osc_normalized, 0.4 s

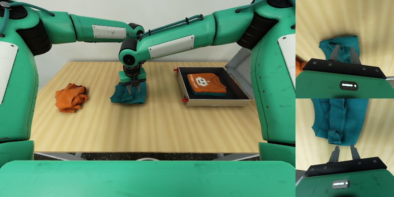R 497 72 110, 11 5 -99, 32 -95 -1, 36. L 661 71 110, -7 5 -100, -39 -92 -2, 37. Base. Head 0 50. Camera 133 0 480, 64 0 -77, 0 -100 0

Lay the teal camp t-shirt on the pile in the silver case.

[0.032, -0.173, -0.132, 0.213, 0.057, -0.335, 0.34, -0.020, -0.174, -0.127, 0.214, -0.056, 0.330, 0.33, 0.000, 0.000, 0.000, 0.000, 0.000]
